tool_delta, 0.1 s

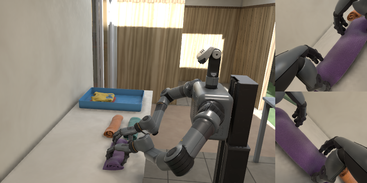R -81 773 1339, -37 93 5, -92 -36 -16, 65, tips 16 6 123, 27 86 125, 6 89 125, -16 87 121. L -96 773 1169, -37 93 3, 86 35 -38, 65, tips 15 -6 123, 27 -86 125, 6 -89 125, -16 -88 121. Base. Camera 1605, 1 30 95, 100 -3 0

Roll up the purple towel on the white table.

R500502506499500500487t501506501i500495500m500488500r500495500 L499499507501500500485t502492501i500505500m500512500r501507500 B500500500
